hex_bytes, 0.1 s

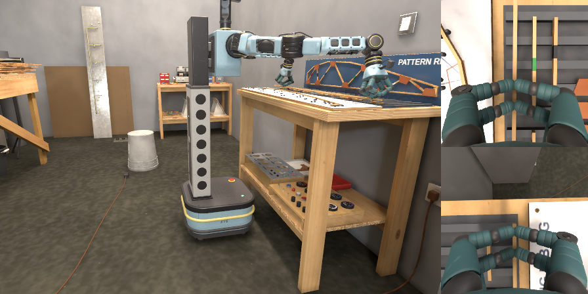R 620 116 1077, 8 94 -33, -97 0 -22, 0, tips 19 -7 108, 19 6 109, -19 7 109, -19 -7 109. L 431 118 1903, -8 94 34, 97 0 23, 0, tips 19 6 109, 19 -7 109, -19 -7 109, -19 7 109. Base. Camera 998, 0 28 96, 100 0 0

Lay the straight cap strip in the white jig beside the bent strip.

8118407FC800800800FFF8008008008008008008008008008008008008117BD7F1800800800FFF8008008008007F37F9800800800800800800800800800
